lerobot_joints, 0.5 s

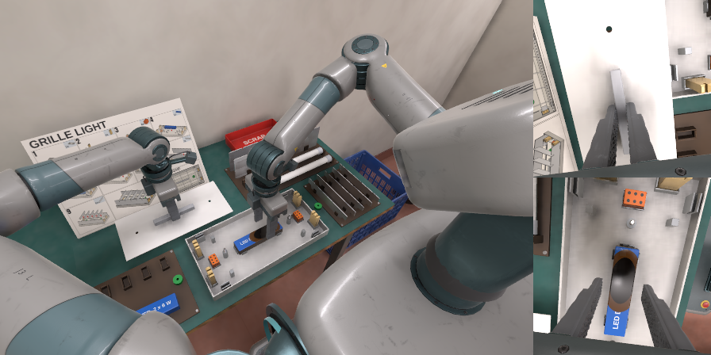R joints 102 15 -113 125 -92 68 17, 422 -13 59, -1 -1 -100, -100 -3 1, 56. L joints 95 39 -105 107 91 -77 -22, 583 199 66, 0 0 -100, -100 -3 0, 13. Torso joints 613. Base. Camera 54 221 734, 57 -37 -73, -51 -86 3
{"right_j1.pos": 101.6, "right_j2.pos": 14.6, "right_j3.pos": -112.7, "right_j4.pos": 125.0, "right_j5.pos": -91.6, "right_j6.pos": 67.7, "right_j7.pos": 16.7, "right_grip.pos": 44, "left_j1.pos": 95.5, "left_j2.pos": 39.5, "left_j3.pos": -105.5, "left_j4.pos": 107.1, "left_j5.pos": 90.5, "left_j6.pos": -77.2, "left_j7.pos": -21.6, "left_grip.pos": 10, "t1.pos": 613.2, "forward.pos": 0.0, "left.pos": 0.0, "turn_left.pos": 0.0}

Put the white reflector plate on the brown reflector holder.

{"right_j1.pos": 99.9, "right_j2.pos": 11.8, "right_j3.pos": -113.1, "right_j4.pos": 123.2, "right_j5.pos": -93.6, "right_j6.pos": 67.0, "right_j7.pos": 18.4, "right_grip.pos": 44, "left_j1.pos": 93.3, "left_j2.pos": 40.1, "left_j3.pos": -106.2, "left_j4.pos": 104.5, "left_j5.pos": 88.4, "left_j6.pos": -75.5, "left_j7.pos": -24.2, "left_grip.pos": 5, "t1.pos": 617.4, "forward.pos": 0.1, "left.pos": 0.1, "turn_left.pos": 0.0}
